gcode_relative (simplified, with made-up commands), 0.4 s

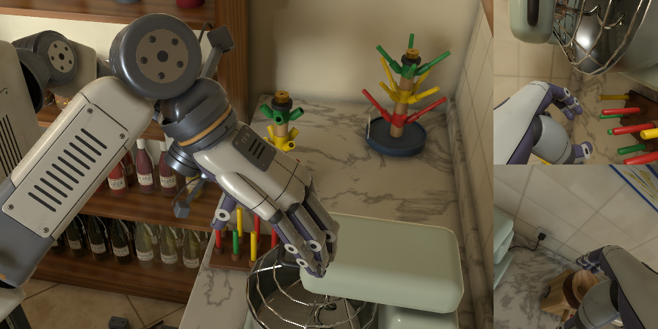R 619 -87 555, 0 0 -100, 100 0 0, 96, tips 15 -12 123, 21 106 124, 4 106 125, -13 107 122, -28 104 102. L 487 308 213, 14 60 -79, -98 18 -4, 41, tips 15 -19 124, 24 -74 125, 6 -74 125, -10 -40 66, -21 -39 60. Base. Camera 740 -461 969, -28 72 -63, 93 36 -1

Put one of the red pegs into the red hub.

T2 G91 G1 X-27.1 Y16.2 Z-14.5 A1.2 B1.7 C4.6 S40.9
